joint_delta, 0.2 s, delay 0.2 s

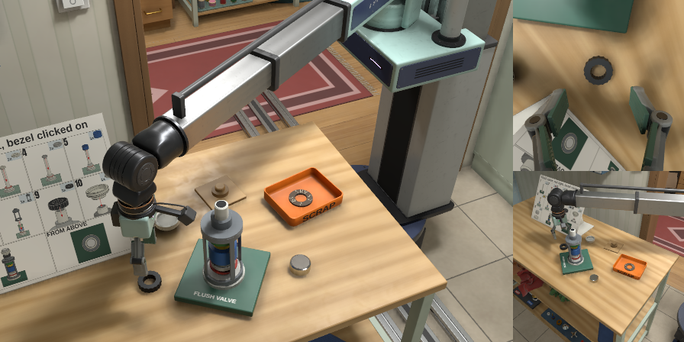R joints -30 90 258 258 0 -91 -121, 890 493 91, 0 0 -100, 47 88 0, 70. Torso joints 625. Camera 1029 1316 1021, -31 -68 -66, -91 41 1

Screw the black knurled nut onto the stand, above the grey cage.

R500477500500498524315500
